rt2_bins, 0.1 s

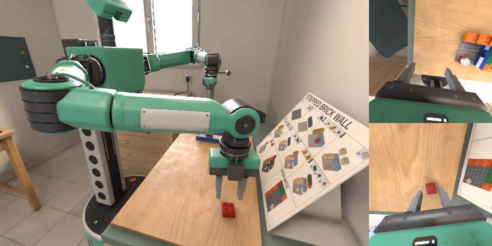R 693 -425 67, 0 1 -100, 98 22 0, 44. L 537 189 160, 0 0 -100, -4 -100 0, 80. Base. Camera 690 -795 406, -28 89 -37, 96 30 -1

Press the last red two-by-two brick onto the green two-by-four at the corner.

0 128 128 128 128 128 128 154 128 128 128 128 128 128 71 128 128 128
